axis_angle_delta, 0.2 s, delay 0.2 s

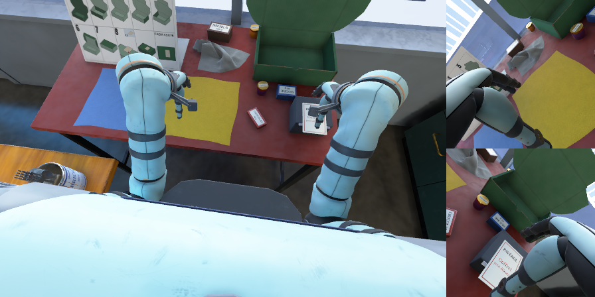R 394 -206 993, 0 1 -100, 100 0 0, 81, tips 13 -10 103, 18 89 104, 3 90 105. L 368 152 1006, 0 1 -100, -100 0 0, 81, tips 13 10 103, 18 -89 104, 3 -90 105. Base. Head 8 66. Camera 63 -4 1449, 37 6 -93, 14 -99 -1

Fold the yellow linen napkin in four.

right position: 0.5 0.9 -0.1; rotation: -0.85 0.53 -0.01 0.6
left position: 0.5 0.9 -0.4; rotation: -0.84 0.54 0.01 0.6
base: 4.8 8.5 -0.3
